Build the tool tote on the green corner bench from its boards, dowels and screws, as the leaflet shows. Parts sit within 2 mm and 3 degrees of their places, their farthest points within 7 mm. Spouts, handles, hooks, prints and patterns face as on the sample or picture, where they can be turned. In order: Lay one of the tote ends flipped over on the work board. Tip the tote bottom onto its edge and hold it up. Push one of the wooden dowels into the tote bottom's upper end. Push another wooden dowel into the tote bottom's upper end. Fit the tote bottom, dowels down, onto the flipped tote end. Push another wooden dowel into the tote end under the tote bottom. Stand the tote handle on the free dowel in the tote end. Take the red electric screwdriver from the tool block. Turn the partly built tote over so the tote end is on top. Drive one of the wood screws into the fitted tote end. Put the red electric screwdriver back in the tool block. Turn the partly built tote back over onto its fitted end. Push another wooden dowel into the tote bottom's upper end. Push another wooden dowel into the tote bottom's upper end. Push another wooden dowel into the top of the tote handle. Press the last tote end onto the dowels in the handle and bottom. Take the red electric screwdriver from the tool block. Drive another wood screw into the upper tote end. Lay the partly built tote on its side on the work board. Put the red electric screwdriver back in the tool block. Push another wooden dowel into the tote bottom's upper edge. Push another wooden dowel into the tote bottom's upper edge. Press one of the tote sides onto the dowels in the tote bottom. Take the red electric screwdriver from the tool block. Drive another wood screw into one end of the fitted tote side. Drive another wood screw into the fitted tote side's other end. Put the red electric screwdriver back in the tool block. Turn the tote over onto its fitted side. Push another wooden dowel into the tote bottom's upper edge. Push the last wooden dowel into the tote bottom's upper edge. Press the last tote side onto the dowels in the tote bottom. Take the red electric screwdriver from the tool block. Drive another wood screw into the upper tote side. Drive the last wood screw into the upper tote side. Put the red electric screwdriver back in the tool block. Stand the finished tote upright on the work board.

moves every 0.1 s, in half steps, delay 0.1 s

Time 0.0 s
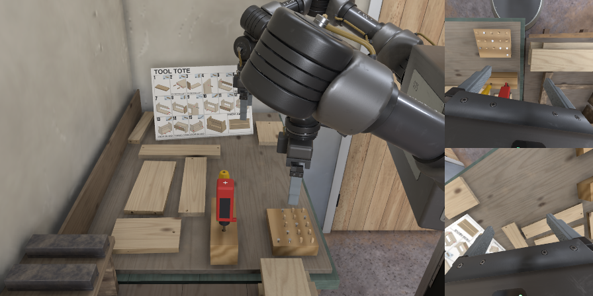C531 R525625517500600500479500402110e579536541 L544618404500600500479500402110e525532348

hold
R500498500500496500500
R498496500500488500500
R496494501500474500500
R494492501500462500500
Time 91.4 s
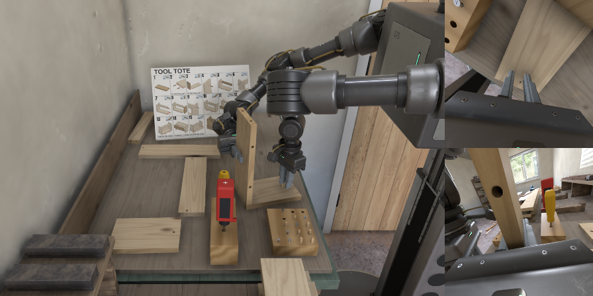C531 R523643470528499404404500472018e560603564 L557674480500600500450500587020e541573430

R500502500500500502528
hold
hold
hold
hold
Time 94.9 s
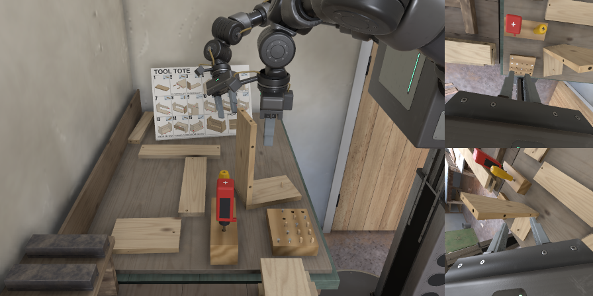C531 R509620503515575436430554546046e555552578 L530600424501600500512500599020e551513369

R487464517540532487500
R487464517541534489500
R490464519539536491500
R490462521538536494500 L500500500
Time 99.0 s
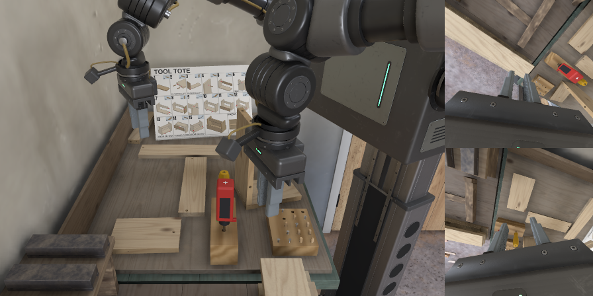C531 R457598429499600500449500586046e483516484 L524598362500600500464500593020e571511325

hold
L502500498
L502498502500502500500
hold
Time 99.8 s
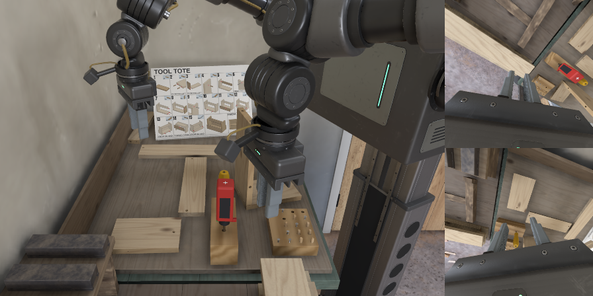C531 R457598429499600500450500586046e483516484 L524598361500600500465500593020e571511325

R488520540503528503460e494500528
R482528555504542507470e492500537
R479538570504556509500e484514549
R474546584505566511500e478528558
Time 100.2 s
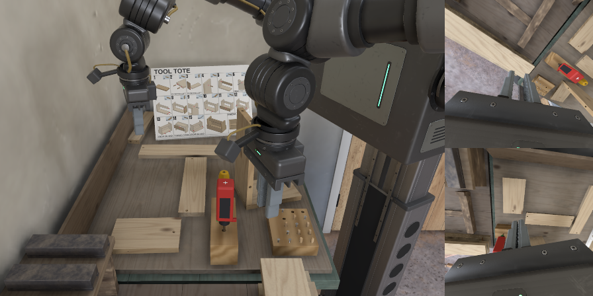C531 R454603437496600502472497596000e482516489 L524598361500600500464500593020e571511325

R472550592505572511500e479532562
R470552595503576514500
R470552595502576516500
R471552597500574518500
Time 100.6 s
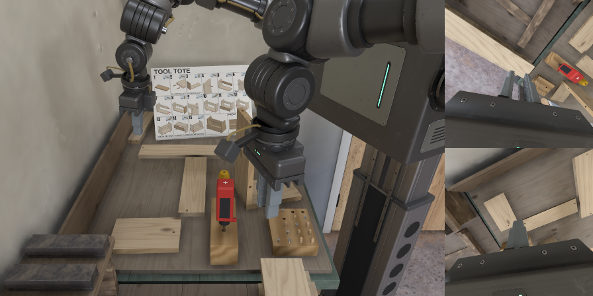C531 R448613456490599508522494597000e478522501 L524598361500600500464500593020e571511325

R471552597500576518500
R471552597498576519500
R470550595499574521500e496534556
R470550595497574521500e498534556
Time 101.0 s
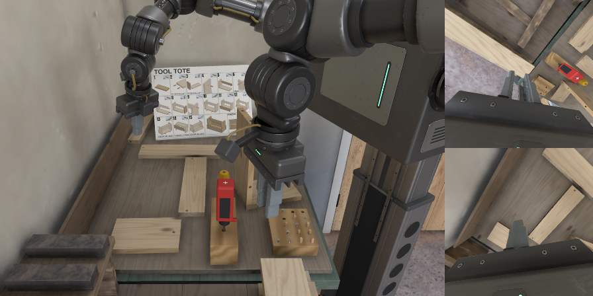C531 R442624475483597515569501572000e475531514 L524598361500600500464500593020e571511325

R472550594495574524500e500538555
R472552594494572526500e503540557
R470552595492572526500e504544556
R471552597490572527500e507548558
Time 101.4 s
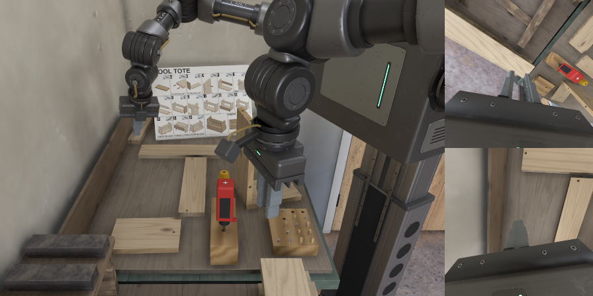C531 R436634495476595522594517529000e475539526 L524598361500600500464500593020e571511325

R471552597490572529500e508552556
R471552597489572531500e512548555
R470550595487570532500
R472550596485570532500
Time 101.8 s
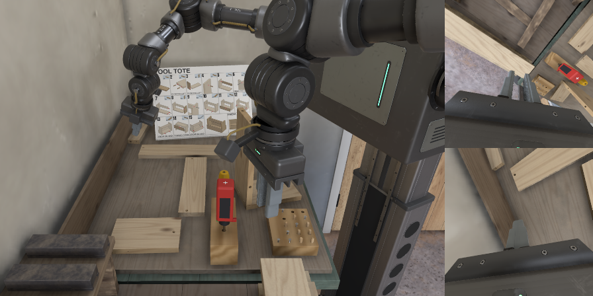C531 R430645514470591528591536478000e477548537 L524598361500600500464500593020e571511325

R470550595485568534500
R470550595483568535500
R472550592483566535500
R473546590481562535500
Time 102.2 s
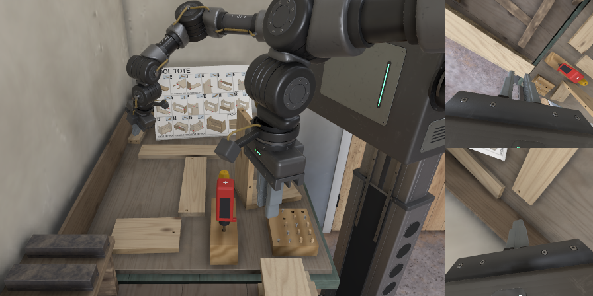C531 R424655534465587534559549436000e481558546 L524598361500600500464500593020e571511325

R476540577484552530500
R482532564487542525500
R487522542492530518500
R492514528495520513500
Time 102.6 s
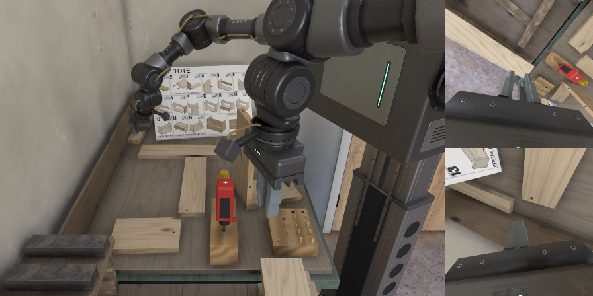C531 R420663549461583539523550416000e484565552 L524598361500600500464500593020e571511325

R495506513
R499502504498502502500
hold
hold
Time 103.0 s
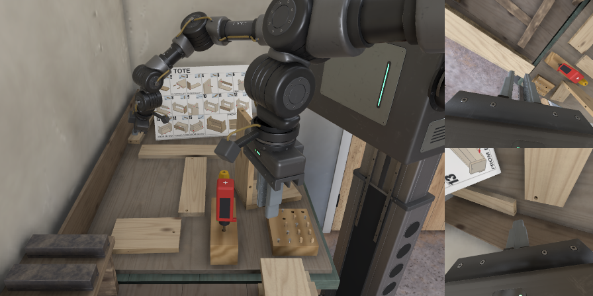C531 R419665551459582540515549414000e485567553 L524598361500600500464500593020e571511325

R500500500
R498502502
R498508519
R494514538
R492520555
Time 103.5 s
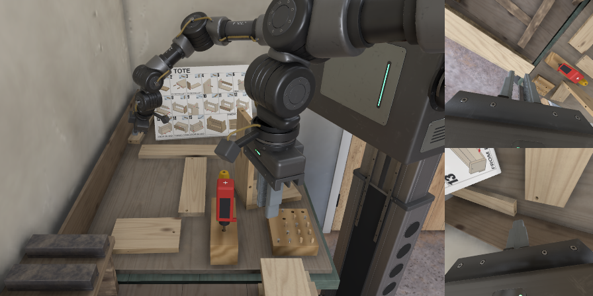C531 R419665552459582540516549414000e485568553 L524598361500600500464500593020e571511325

R490524564
R491526568e506510507
R491526568e503514503
R490524564500500500500e505520503
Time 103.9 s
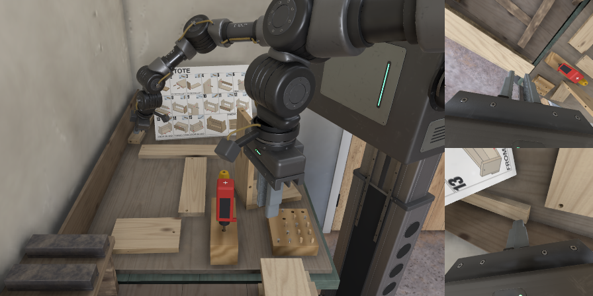C531 R417670565460582540516549414000e487570556 L524598361500600500464500593020e571511325

R490524558
R494524538
R499524513
R500518492
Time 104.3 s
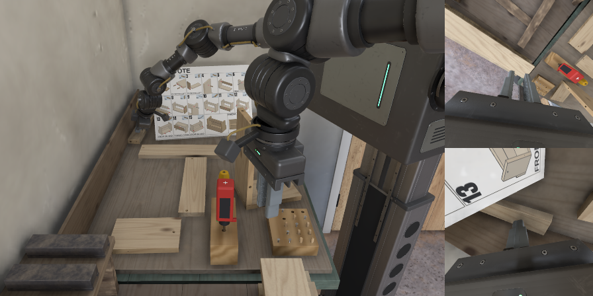C531 R415675576460582540516549414000e488574556 L524598361500600500464500593020e571511325

R502518481
R500520473
R498522474
R499522457
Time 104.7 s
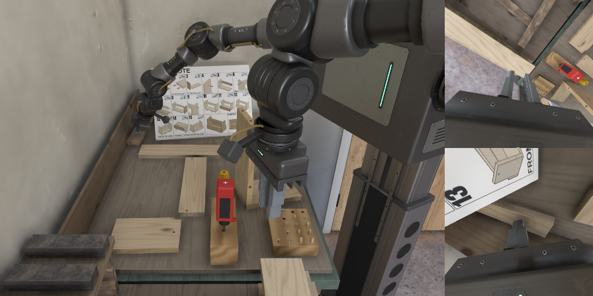C531 R415676574459582540515550415000e487576554 L524598360500600501464499593020e571511325

R498522437
R498522416
R498522410e478506456
R498522408
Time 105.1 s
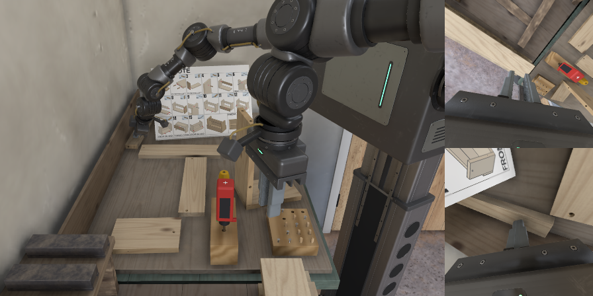C531 R415676564459581542514551415000e485576550 L524598361500600500465500594020e571511325

R495522405
R495522407
R496522411 L494500501
R497522413
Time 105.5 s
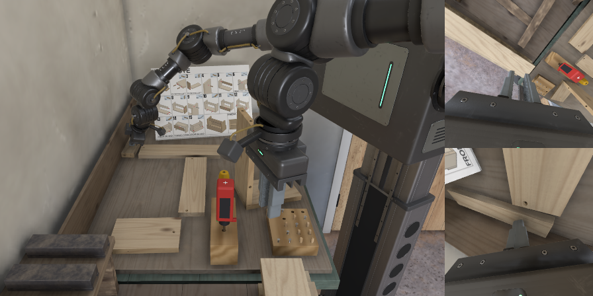C531 R415676550459581542514551415000e481576542 L524598361500600500465500593020e571511325

R496522411
R498522408e485512442
R498522408
R498522410 L492502502
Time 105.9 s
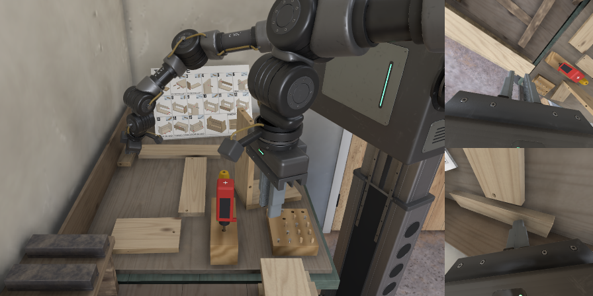C531 R415676534459581542514551415000e478578532 L525598361500600500464500593020e571511325

R500522408
R498522410
R498522410
R498522408
